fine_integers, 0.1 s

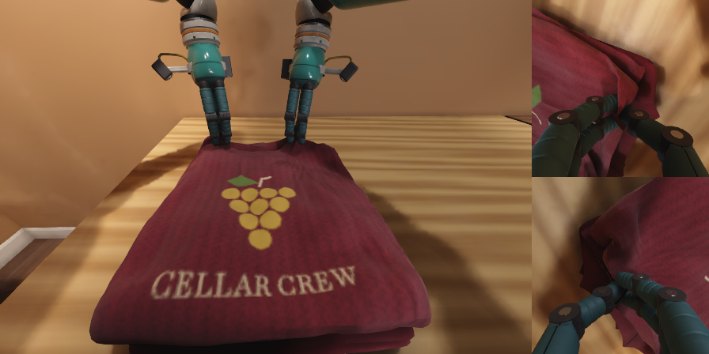R 535 -63 92, -27 9 -96, -90 33 28, 0, tips 0 -5 146, 12 3 147, -12 6 147. L 523 92 97, -26 -10 -96, 90 33 -28, 0, tips 0 6 146, 12 -7 148, -12 -6 147. Base. Head 0 38. Camera 194 0 250, 79 0 -62, 0 -100 0
53493,-6335,9231,16879,-24230,-3416,0,0,-472,14611,1151,254,14712,-1152,607,14732,52345,9180,9694,-16887,-24291,3471,0,0,574,14617,1152,-734,14764,-1151,-614,14706,0,0,0,13,6639

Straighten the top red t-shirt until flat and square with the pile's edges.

53858,-6490,9898,16873,-24227,-3423,0,0,2394,12701,1151,-2012,13402,-1152,-1649,13486,52796,9178,10243,-16894,-24281,3467,0,0,-2317,12743,1151,1738,13450,-1152,1617,13500,-1,2,0,13,6643
